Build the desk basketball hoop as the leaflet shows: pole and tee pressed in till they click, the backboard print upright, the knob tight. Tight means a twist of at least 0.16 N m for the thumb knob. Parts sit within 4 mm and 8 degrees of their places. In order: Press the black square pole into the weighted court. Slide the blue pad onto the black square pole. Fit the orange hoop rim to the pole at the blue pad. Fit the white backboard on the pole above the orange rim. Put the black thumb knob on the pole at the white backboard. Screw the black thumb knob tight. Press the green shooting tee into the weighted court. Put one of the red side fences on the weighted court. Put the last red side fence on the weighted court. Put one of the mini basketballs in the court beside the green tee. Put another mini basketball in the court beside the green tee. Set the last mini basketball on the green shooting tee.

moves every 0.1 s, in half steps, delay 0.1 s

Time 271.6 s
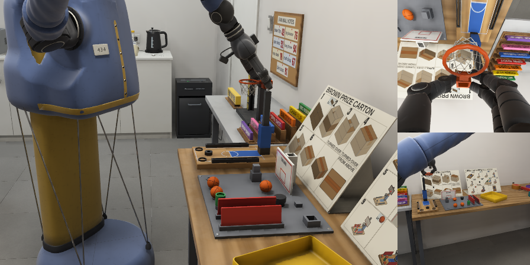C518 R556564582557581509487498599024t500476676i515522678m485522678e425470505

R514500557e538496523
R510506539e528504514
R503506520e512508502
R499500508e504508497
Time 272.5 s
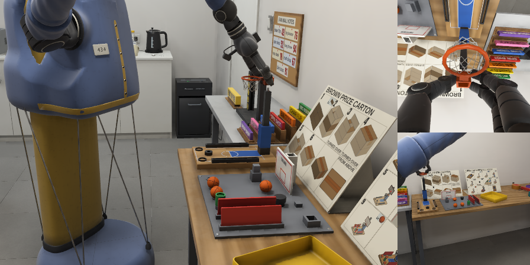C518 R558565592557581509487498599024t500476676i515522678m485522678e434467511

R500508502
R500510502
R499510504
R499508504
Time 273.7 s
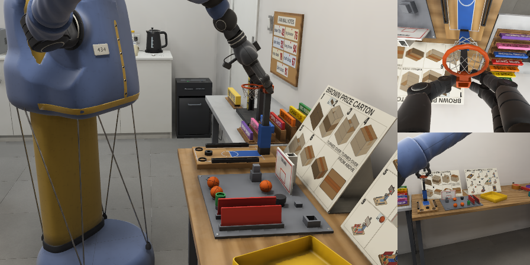C518 R559572592557581509487498599024t500476676i515522678m485522678e436472510

hold
hold
R498520502e503512495
R498544502e511526494
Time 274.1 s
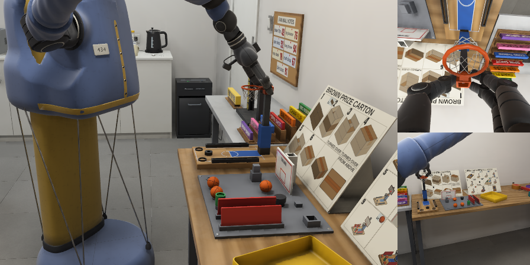C518 R559573592557581509487498599024t500476676i515522678m485522678e436472510

R501562504e517540490
R501566504500500498500e519546489
R498570502e517548490
R499570504e517550490
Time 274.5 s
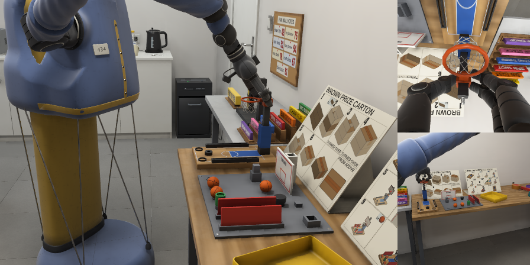C518 R559585592557581509487498599024t500476676i515522678m485522678e440479509

R499556504e513542492
R498540502
R498528502
R500516502
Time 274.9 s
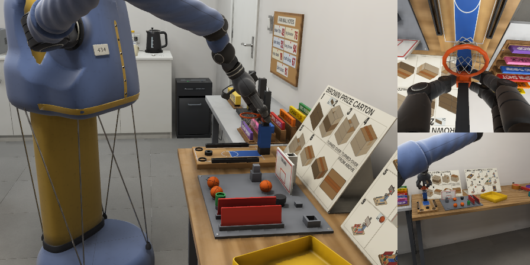C518 R559598592558581509487498599024t500476676i515522678m485522678e443487508

R500506502
R498502502
hold
hold
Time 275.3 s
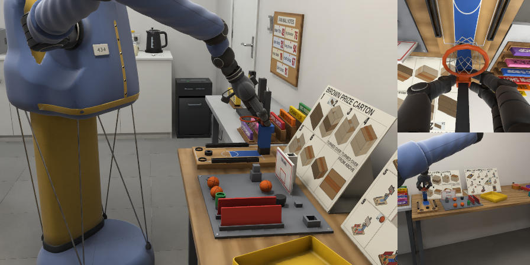C518 R559600592558581509487498599024t500476676i515522678m485522678e444488508

R498500502t500509497i500493498m500492498
R496498503t500499500i500499500m500499500
R496496503t500499500i500501500m500501500
R494492501t500498500i500503500m500503500
R484476500t500497500i500504500m500504500
R473454496498494500500t500493500i500509500m500509500e468474488
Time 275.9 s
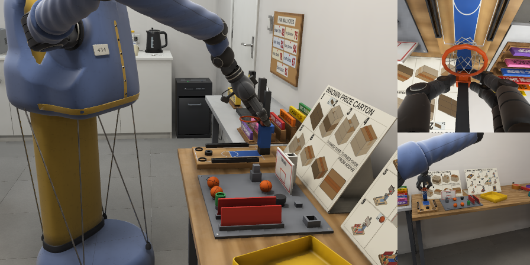C518 R558600592558581509487498599029t500473676i515524678m485524678e443488507

R465434483493478505500t500487500i500514500m500514500e447456483
R463428469485460510500e437452481
R475444455482450515500e448460487
R492464445480446517500i500503500e467468497
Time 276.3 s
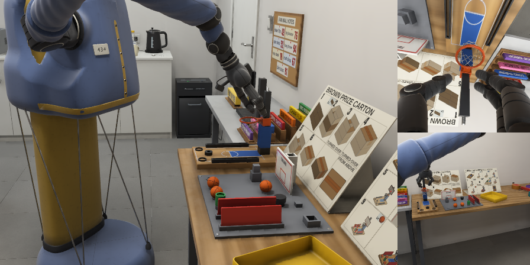C518 R551588588553583513471503596053t500461677i515537678m485537678e433479504

R508488440480448515500e493480505
R519502437482450515500e512484514
R528512438482452515500
R530518437482452513500
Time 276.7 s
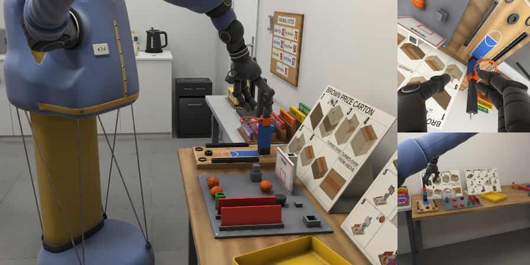C518 R551584575537591519436511576058t500459677i515539678m485539678e430473506

R531524435482454513500
R533526435482454513500
R535526436481454511500
R536528438479456511500e569510547
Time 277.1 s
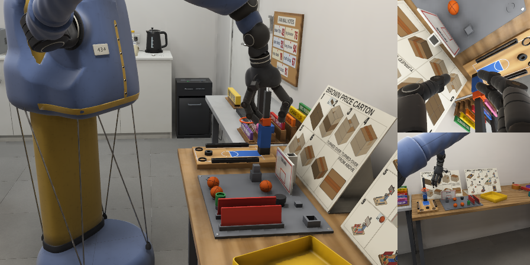C518 R558590560521596518412511547058t500459677i515539678m485539678e440471513

R534528439479456511500e573524546
R533530437480454513500e575534546
R533528437479454511500e575542544
R532528443481458511500e571548543
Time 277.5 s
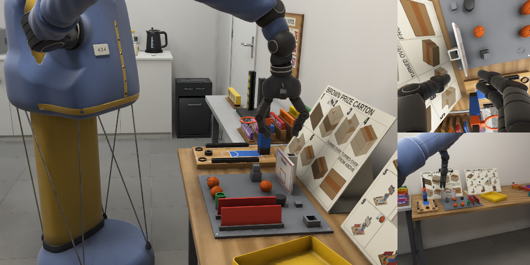C518 R565597545508599510401506512058t500459677i515539678m485539678e454474523

R523530460485470508500e555552529
R511530478491484505500
R503518492494492501500
R500502500496498499500
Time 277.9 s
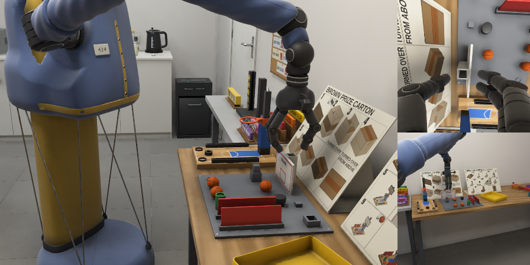C518 R570604535499600502401500488058t500459677i515539678m485539678e464483529

hold
hold
R499516504
R499534504
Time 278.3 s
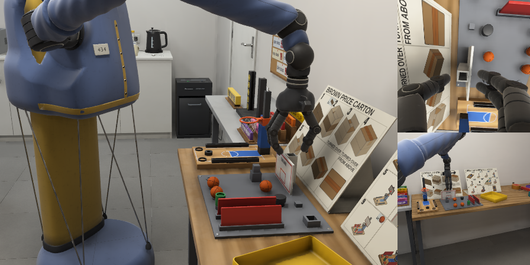C518 R570604535500600501401500487058t500459677i515539678m485539678e465483529

R498542502e513546492
R498534502498502500500e510550488
R498518502e507538491
R499504504
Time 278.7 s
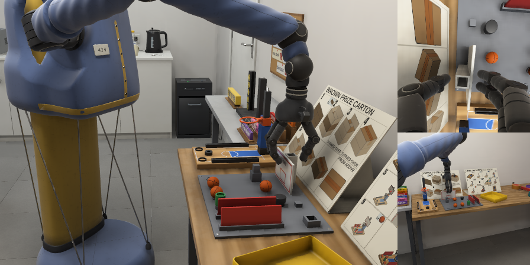C518 R570613535500600500401500488058t500459677i515539678m485539678e466490527

hold
hold
Rt500504500i500496500m500496500
Rt500512500i500488500m500488500
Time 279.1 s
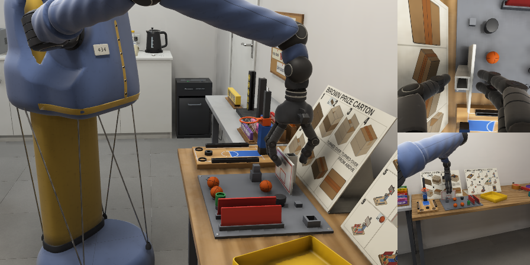C518 R570613535500600500401500488058t500459677i515539678m485539678e466491526

Rt500512500m500488500
Rt500512500i500488500m500488500
Rt500505499i500496499m500496499
Rt500512496i500491497m500491497
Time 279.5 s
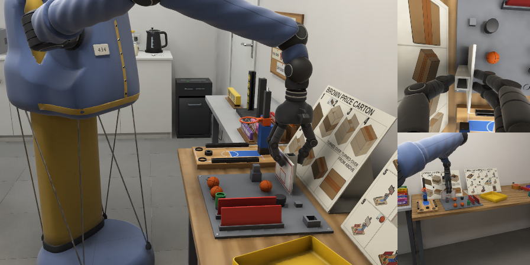C518 R570614535500600500401500488034t500471677i515528678m485528678e466491526

R498494502t500519492i500486495m500485494
R501476504499500504500t500520493i500485496m500484495
R499454508499500510500t500521492i500484495m500483495
R493434525499500508500
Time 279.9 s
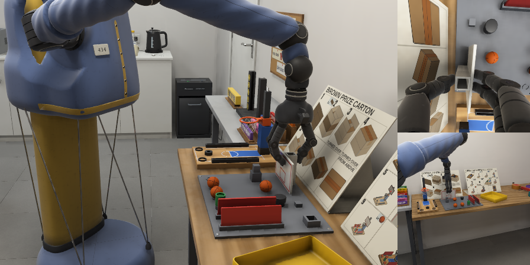C518 R570612535499600500401499488030t500473676i515526677m485526678e467490527

R484424545499500504500i500484495
R474420558
R473418564
R475418566
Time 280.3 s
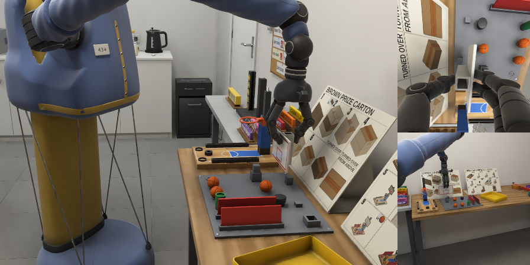C518 R567597543495600499401495488030t500474676i515526677m485526678e465481531

R475418568e492436531
R475420568e490424542
R474416570500500502500
R471418569e488448528
